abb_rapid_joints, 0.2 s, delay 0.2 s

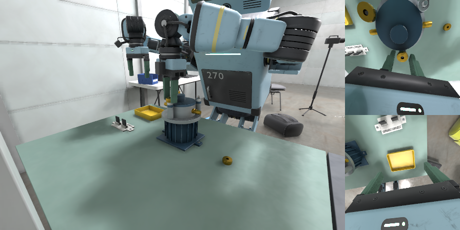R joints 141 62 -96 118 -74 97 -124, 428 -296 222, 0 0 -100, 0 -100 0, 110. L joints 122 9 -83 78 91 -98 -131, 536 0 177, 1 -1 -100, 35 94 -1, 38. Torso joints 386. Base. Camera 915 335 311, -71 -61 -36, -65 76 -1
T_ROB_R: MoveAbsJ [141.1,62.3,-96.3,118.2,-74.2,97.1,-123.7], vmax, fine, tool0;
T_ROB_R: g_MoveTo 110.0;
T_ROB_L: MoveAbsJ [121.8,9.2,-82.6,78.4,91.3,-97.7,-130.9], vmax, fine, tool0;
T_ROB_L: g_MoveTo 37.6;
Set_torso [385.9];
Set_base [0.0,0.0,0.0];

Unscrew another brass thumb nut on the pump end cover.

T_ROB_R: MoveAbsJ [141.3,62.3,-96.2,118.2,-74.1,97.3,-123.6], vmax, fine, tool0;
T_ROB_L: MoveAbsJ [122.6,9.2,-83.5,78.0,92.4,-97.1,-143.6], vmax, fine, tool0;
T_ROB_L: g_MoveTo 23.5;
Set_torso [385.0];
Set_base [0.0,-0.1,0.0];
